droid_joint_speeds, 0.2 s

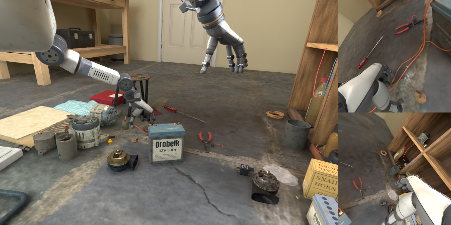R joints 76 17 -88 86 -139 75 -105, 531 8 343, 0 0 -100, 100 0 0, 96, tips 15 -12 123, 21 106 124, 4 106 125, -13 107 122, -28 104 102. L joints 1 25 -12 68 17 -40 10, 384 308 43, -17 7 -98, -98 -8 17, 44, tips 15 -7 119, 15 -87 120, 6 -44 74, -10 -40 66, -22 -39 59. Torso joints 20. Camera 116 -474 441, 43 83 -37, 89 -44 4

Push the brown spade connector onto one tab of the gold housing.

[0.00, 0.00, 0.00, 0.00, 0.00, 0.00, 0.00, 0.00, 0.000, 0.000, 0.000, 0.000, 0.000, 0.000, 0.000, 0.000, 0.000, 0.000, 0.000, 0.000, 0.000, 0.000, 0.000, -0.02, 0.01, 0.01, 0.03, 0.00, -0.01, 0.00, 0.54, 0.000, 0.000, 0.000, 0.000, 0.000, 0.000, 0.000, 0.000, 0.000, 0.000, 0.000, 0.000, 0.000, 0.000, 0.000, 0.000]
